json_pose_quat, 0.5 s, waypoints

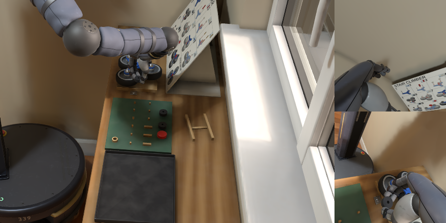R 427 -261 842, 0 0 -100, -43 90 0, 19, tips 15 28 124, 24 62 125, 6 61 125, -10 40 58, -21 40 52. L 611 -23 1312, 0 0 -100, -100 0 0, 96, tips 15 12 123, 21 -106 124, 4 -106 125, -13 -107 122, -28 -104 102. Camera 110 -1605 1815, 24 74 -63, 97 -24 8
{"right": {"position": [0.427, -0.261, 0.842], "rotation": [0.001, -0.220, 0.975, 0.001], "gripper": 0.019, "thumb": [0.015, 0.028, 0.124], "index": [0.024, 0.062, 0.125], "middle": [0.006, 0.061, 0.125], "ring": [-0.010, 0.040, 0.058], "little": [-0.021, 0.040, 0.052]}, "left": {"position": [0.611, -0.023, 1.312], "rotation": [0.000, -0.707, 0.707, 0.001], "gripper": 0.096, "thumb": [0.015, 0.012, 0.123], "index": [0.021, -0.106, 0.124], "middle": [0.004, -0.106, 0.125], "ring": [-0.013, -0.107, 0.122], "little": [-0.028, -0.104, 0.102]}}

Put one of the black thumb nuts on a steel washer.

{"right": {"position": [0.486, -0.179, 0.871], "rotation": [0.003, -0.334, 0.943, -0.001], "gripper": 0.004, "thumb": [0.016, 0.038, 0.122], "index": [0.023, 0.057, 0.124], "middle": [0.006, 0.056, 0.123], "ring": [-0.010, 0.043, 0.056], "little": [-0.022, 0.042, 0.051]}, "left": {"position": [0.610, -0.023, 1.313]}}
